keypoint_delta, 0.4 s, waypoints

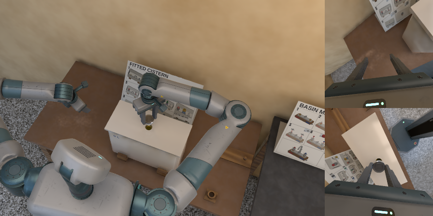R -8 1282 723, 0 100 -1, -85 0 -52, 46. L -335 1374 850, 8 92 38, 70 22 -68, 83. Base. Camera 1643, 3 85 52, 100 -4 0

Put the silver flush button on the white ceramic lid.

R501537499491500497507501507 L500500500500500500500500500 B500500500
